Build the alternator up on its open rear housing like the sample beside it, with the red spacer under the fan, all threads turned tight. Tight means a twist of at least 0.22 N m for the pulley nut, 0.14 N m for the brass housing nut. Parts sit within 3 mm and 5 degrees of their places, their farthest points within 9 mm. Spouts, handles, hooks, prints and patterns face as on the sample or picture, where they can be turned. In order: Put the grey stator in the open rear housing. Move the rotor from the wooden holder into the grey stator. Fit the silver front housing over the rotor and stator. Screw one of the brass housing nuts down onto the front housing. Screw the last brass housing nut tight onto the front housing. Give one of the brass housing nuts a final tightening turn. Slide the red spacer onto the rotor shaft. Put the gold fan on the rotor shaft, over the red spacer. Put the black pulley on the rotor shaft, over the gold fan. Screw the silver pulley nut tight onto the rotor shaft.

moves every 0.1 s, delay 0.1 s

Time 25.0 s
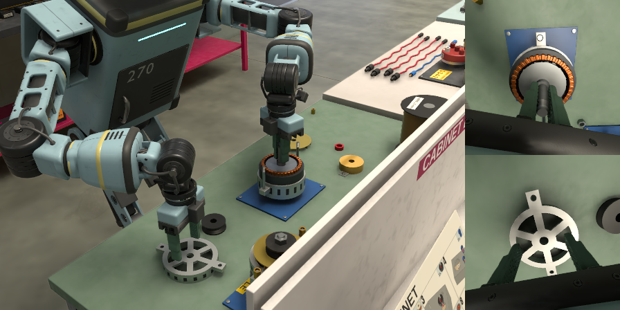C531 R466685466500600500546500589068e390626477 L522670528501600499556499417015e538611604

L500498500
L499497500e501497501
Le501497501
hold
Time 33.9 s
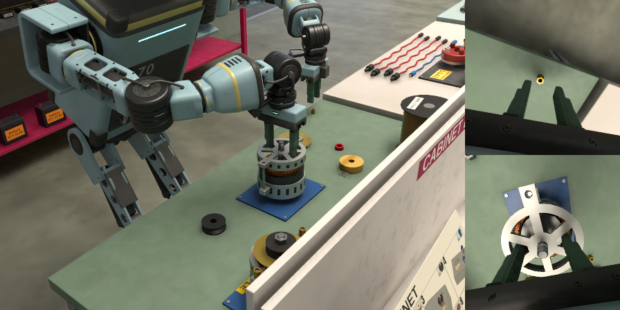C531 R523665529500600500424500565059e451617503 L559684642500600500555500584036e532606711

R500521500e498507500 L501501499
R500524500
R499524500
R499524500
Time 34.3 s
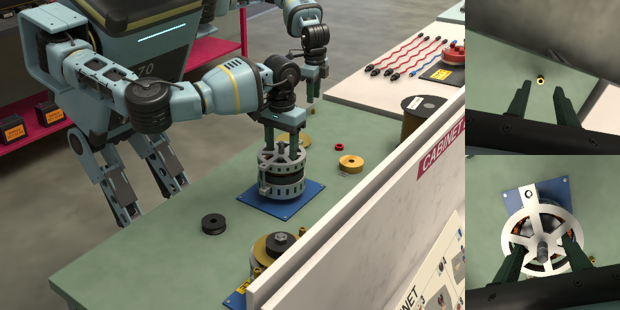C531 R523668529501600500424500565059e450619503 L559684642500600500555500584036e532606711

R500524500
hold
hold
R499508500
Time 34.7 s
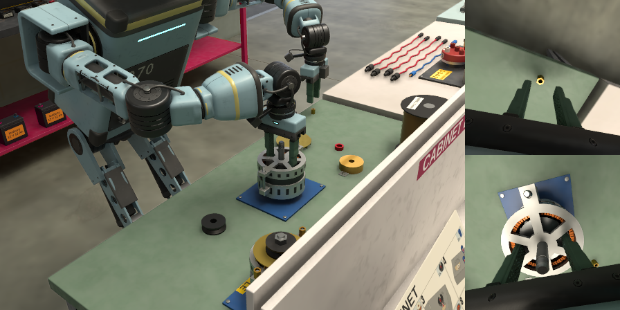C531 R523671529500600500424500565059e450620503 L559684642500600500555500584036e532606711

R499502500
R499500500
hold
hold
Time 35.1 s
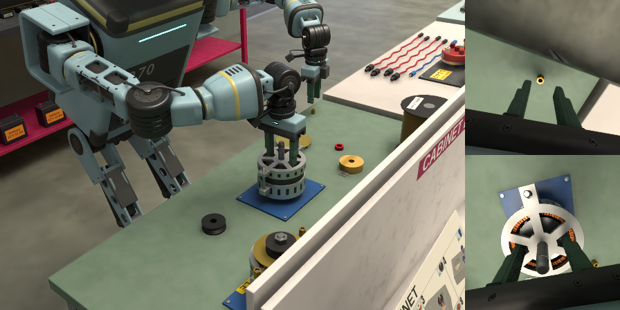C531 R523671529500600500424500565059e450620503 L559684642500600500555500584036e532606711

hold
hold
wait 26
L500507499499500500500
L500514497
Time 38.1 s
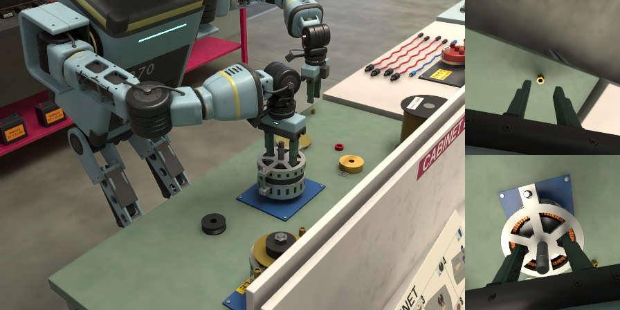C531 R523671529500600500424500565059e450620503 L559685642500600499555500584036e532606711

L500517498499500500500
L500517499
L500516499
L500514500
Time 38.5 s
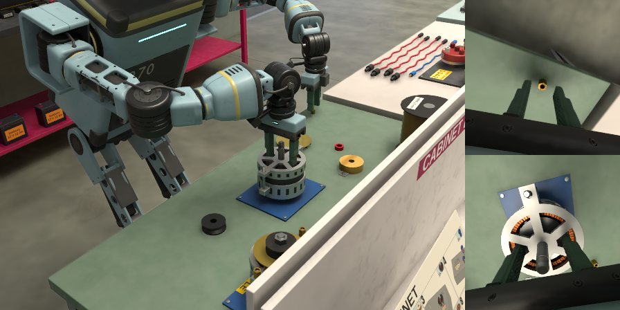C531 R523671529500600500424500565059e450620503 L559693641500600499555501584036e533608709

L500508500
hold
hold
hold
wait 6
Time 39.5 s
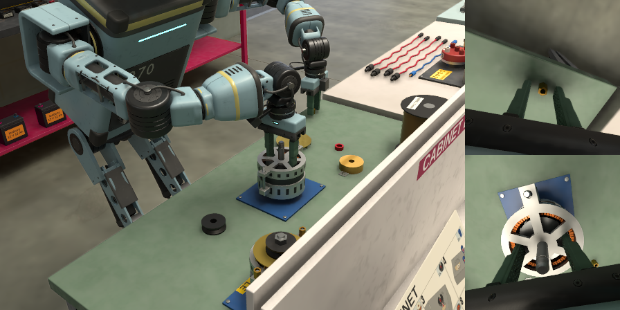C531 R523671529500600500424500565059e450620503 L559695641500600499554501584036e534608708

R500500500500500500510 L500500500500500500464
R500500500500500500509
hold
hold
hold
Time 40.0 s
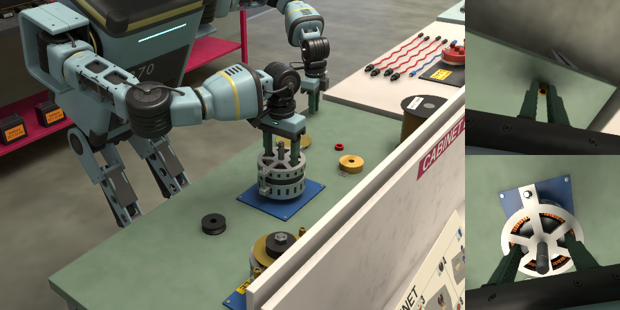C531 R523671529500600500424500565068e450620503 L559694641500600499554501584012e534608708

R500500500
hold
R500494500
R500486500 L500499500
R500479500 L500493500500499500500
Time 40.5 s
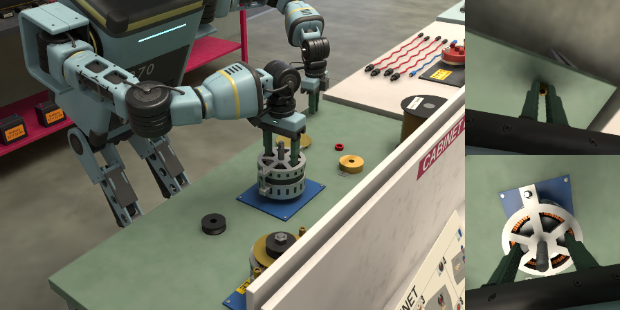C531 R523668529500600500424500565068e450619503 L559694641500600499555501584012e534608708

R500476500 L500485498500498500500
R498475499 L498476492500494500500
R496477497 L497467484500490500500
R487483488e490490486 L495464474500488500500
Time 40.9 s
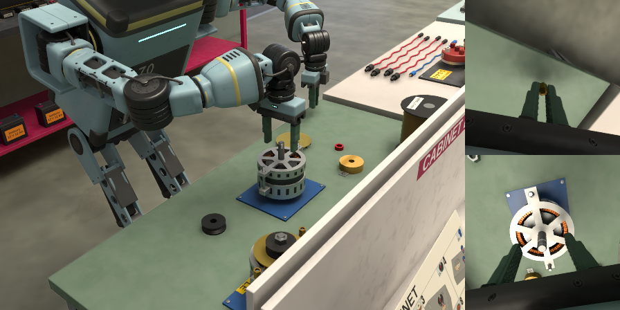C531 R522658528501600500424500565068e450614502 L558684638500600498547502588012e534607708

R475491476e477495475 L494467465500487500500e516497482
R467497468 L492472459500487501500e522497474
R464500466 L491475455500487500500
R463504466 L490480454500487500500
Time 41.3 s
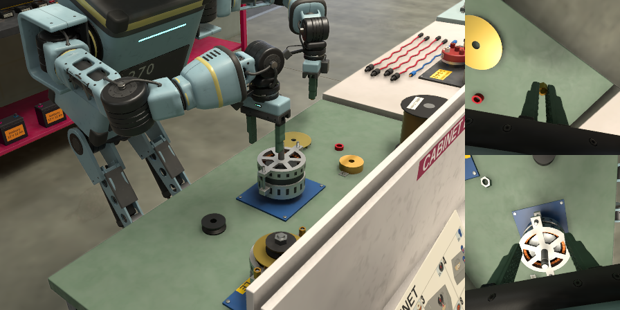C531 R509656516501600500424500565068e437614490 L554671621500600499529501596012e542606698

R464503466 L491482453500487500500
R463506465 L491485453500486500500
R463508465e458501480 L491487452500486500500
R463509466 L490489451499487500500
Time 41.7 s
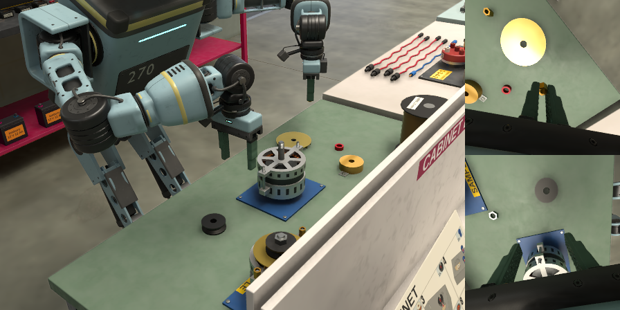C531 R492658502501600500424500565068e419616480 L549664601500600500509500600012e551606679

R464510466 L490490451499487500500e513495452
R465513467 L490491452500487500500e511495451
R465515467 L490492451500487500500e507496450
R466520468 L489494451500487500500
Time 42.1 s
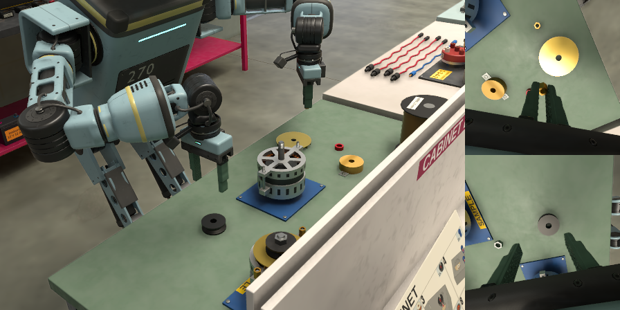C531 R476664488500600500424500565068e400617476 L544660580500600500489500599012e555604657

R468521468 L490493450499487500500
R470529473 L489498452500487500500
R475531477 L490497451500487500500
R483532484 L490499452500487500500
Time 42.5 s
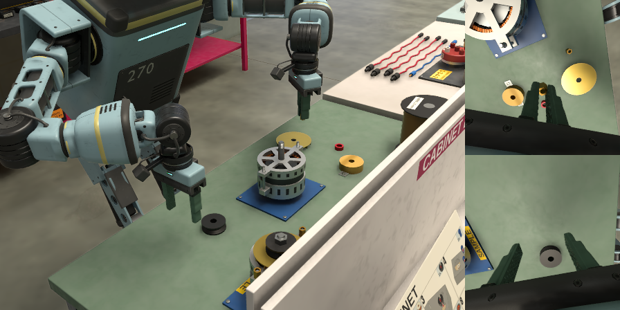C531 R463675476501600500424500565068e385620476 L539658558500600500470500595012e553604635

R491527491 L491502454500487500500
R497517497 L493507463500490500500
R499507499 L495512477499494500500
L498510490499497500500
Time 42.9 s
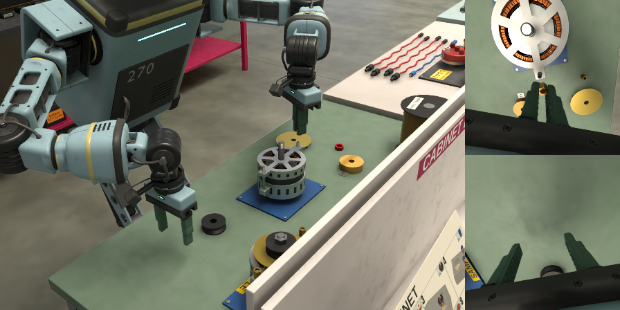C531 R460683474501600500424500565068e383622477 L535661542500600500455500589012e548606619

hold
L500501500
hold
hold
hold
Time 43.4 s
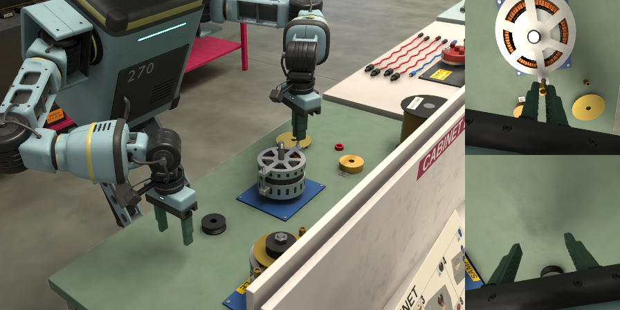C531 R460683474501600500424500565068e383622477 L535662542500600500455500589012e547606619

hold
R501501500
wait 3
L498503500500500499500
L497506500499500499500
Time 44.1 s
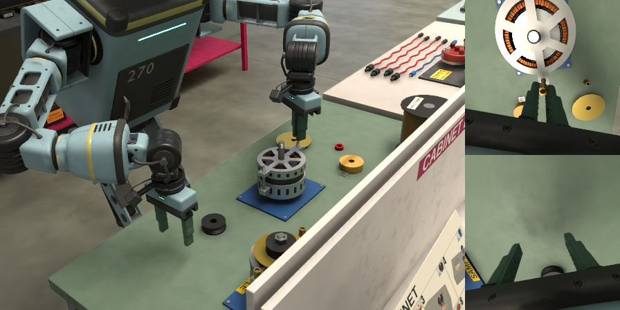C531 R460684474501600500424500565068e383622477 L535662542500600500455500589012e547607619

L498508500499500499500
L500509501
L500512501e500502499
L500516501
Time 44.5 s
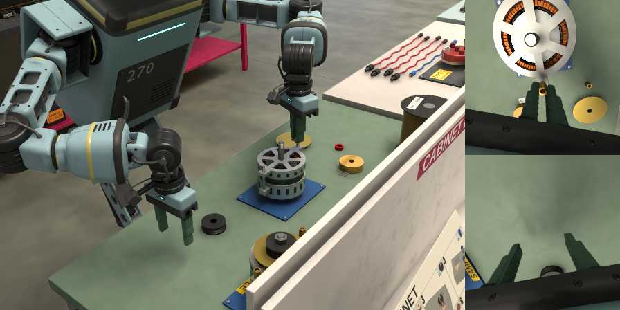C531 R460683474501600500424501565068e383622477 L534664542501600498455502589012e547607619

R501500500
hold
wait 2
L501509502
L501503502
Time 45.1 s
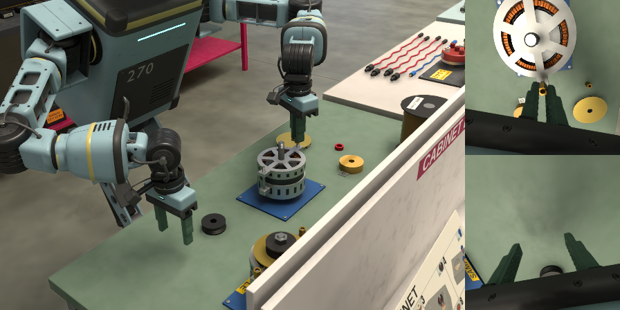C531 R460684474501600500424500565068e383623477 L534664542501600498455502589012e548606619

L501502503
L501502503
L501502502
L500503501
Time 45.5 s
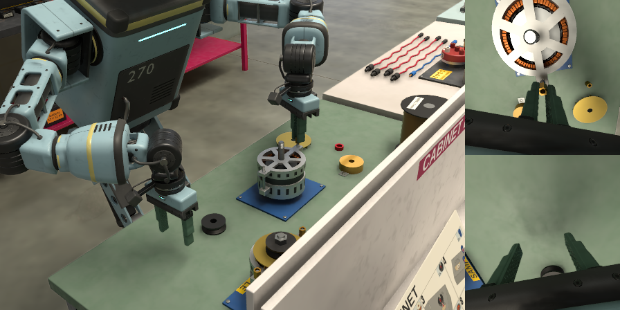C531 R461683474501600500424500565068e383622477 L534664542501600498455502589012e548607620

L499508500
L498511499
L499508500
hold
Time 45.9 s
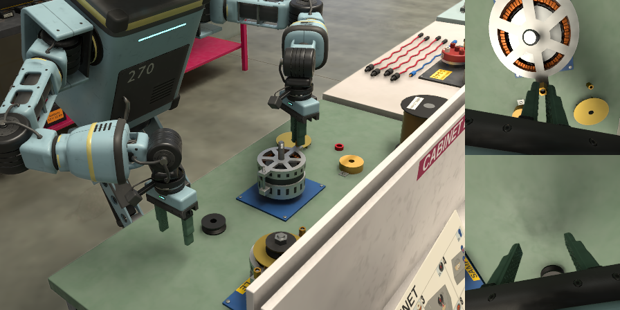C531 R461683474501600500424500565068e383622477 L534666542501600498455502589012e548608619

hold
hold
L498506500501522500500
L498506500501545500500
L498506500501553500500
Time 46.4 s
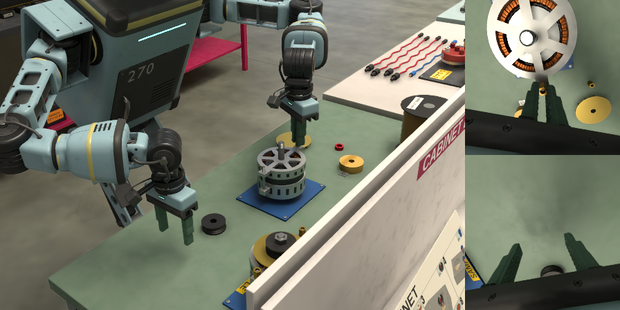C531 R460683474501600500424500565068e383622477 L534666542501600499475502597012e547608619

L498506500501554500500
L498505501501554500500
L498505501501554500500
L498505501501555500500
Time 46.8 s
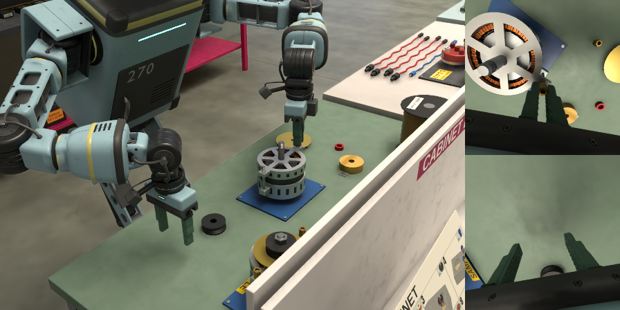C531 R460683474501600500424500565068e383622477 L534666542501600498552501585012e547608619

L498505501501555500500
L499505501501554500500
L499505501501554500500e500498499
L499505502501554499500
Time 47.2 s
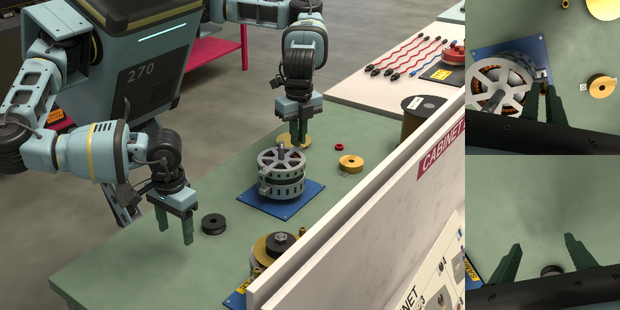C531 R460683474501600500424500565068e383623477 L534666542501600498598500522012e547607619

L499505502501554499500
L499505502501554500500
L500505502501555500500
L500505501501555499500
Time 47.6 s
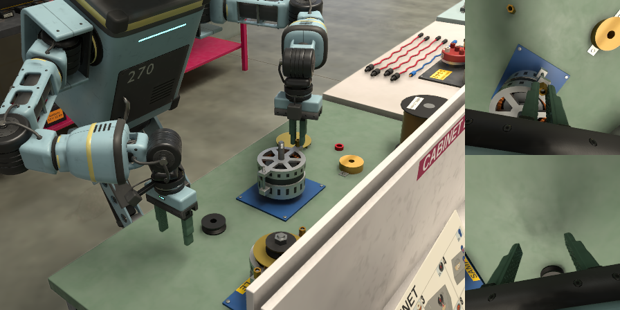C531 R460683474501600500424500565068e383623477 L534666542501600498583498445012e548607619

L500505501501554499500
L500505501501554499500
L500505501501554499500
L500505501501554499500
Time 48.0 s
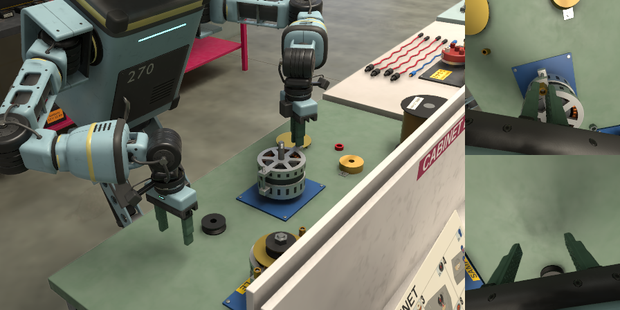C531 R460683474501600500424500565068e383623477 L534666542500600498518498402012e548607619

L501505501501554499500
L501505500501554499500
L500505500501554499500e500498500
Re501497499 L500505500501554500500e500498499
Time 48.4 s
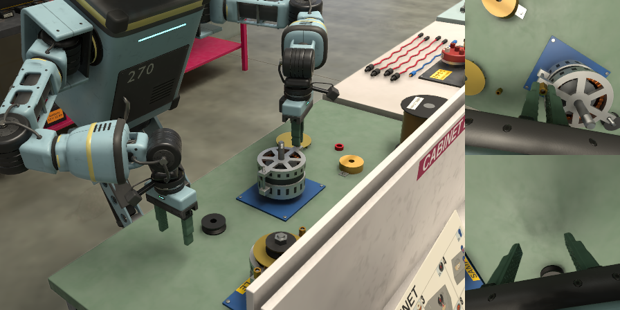C531 R460683474501600500424500565068e383623477 L534666542501600499442499419012e548606619

L500505500501554500500e499500498
L500505500500555500500
L500505500500551500500
L500504499501532499500
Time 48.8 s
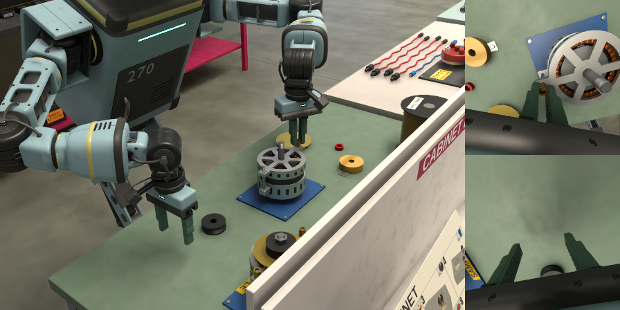C531 R460683474501600500424501565068e383621476 L534667542500600498401500486012e548606619

hold
L499504499500502500500
hold
L499504499500501500514
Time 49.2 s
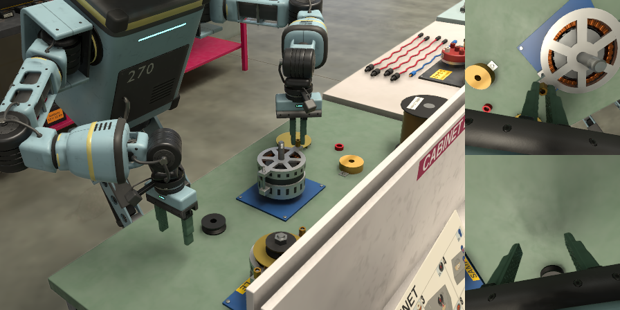C531 R460683474501600500424500565068e383621476 L534667542501600499400501504012e548606619

hold
hold
hold
R500500500 L500500500500496500500
